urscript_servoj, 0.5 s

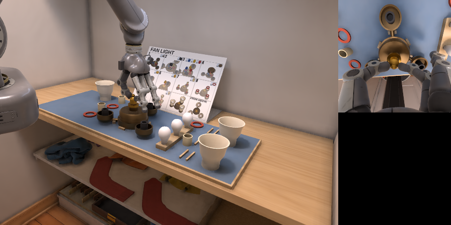R joints -39 32 -25 114 11 44 65, 525 153 119, 0 1 -100, 22 -98 -1, 19, tips 0 -24 158, 30 99 175, 0 19 161, -30 95 176. Torso joints 790. Base. Camera 77 -646 440, 57 73 -38, 80 -60 6
servoj([-0.6865, 0.5646, -0.4432, 1.9978, 0.1953, 0.7651, 1.1428])
rq_move(223)
set_thumb([0.000, -0.024, 0.158])
set_index([0.030, 0.099, 0.175])
set_middle([0.000, 0.019, 0.161])
set_ring([-0.030, 0.095, 0.176])
set_torso([0.790])
set_base([0.000, 0.000, 0.0000])

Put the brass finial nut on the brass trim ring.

servoj([-0.9373, 0.6634, -0.7459, 1.9945, 0.4421, 0.8622, 2.0744])
rq_move(247)
set_thumb([0.000, -0.014, 0.154])
set_middle([0.000, 0.004, 0.153])
